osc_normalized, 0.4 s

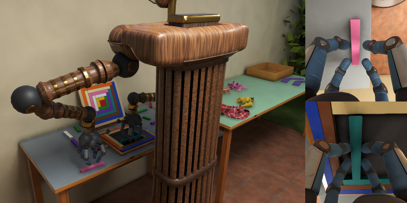R 375 1 832, 1 8 -100, 69 -73 -5, 37, tips 0 -29 179, 28 0 179, 1 28 179, -27 -1 179. L 274 354 862, 0 0 -100, -78 -63 0, 47, tips 0 34 179, 34 0 179, 0 -33 179, -34 0 179. Base. Camera -905 949 1715, 70 -62 -36, -66 -75 1

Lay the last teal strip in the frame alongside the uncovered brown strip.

[0.000, 0.010, -0.039, -0.118, 0.012, 0.000, 0.55, 0.000, -0.023, 0.003, 0.021, 0.004, 0.003, 0.003, 0.020, 0.001, -0.020, -0.002, 0.002, 0.000, 0.000, 0.000, 0.000, 0.000, 0.000, 0.51, 0.000, 0.000, 0.000, 0.000, 0.000, 0.000, 0.000, 0.000, 0.000, 0.000, 0.000, 0.000, 0.000, 0.000, 0.000]
